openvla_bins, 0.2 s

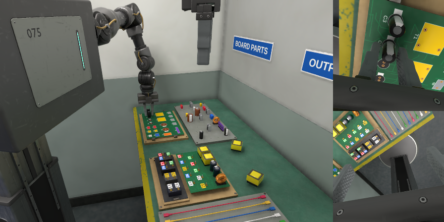R 77 -118 430, 3 91 42, -20 41 -89, 110. L -100 13 1230, 3 91 42, 98 -12 18, 27. Base. Camera 564, -3 -91 -42

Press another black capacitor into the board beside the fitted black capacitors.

128 128 128 128 128 128 255 128 117 122 128 128 128 62 128 128 128
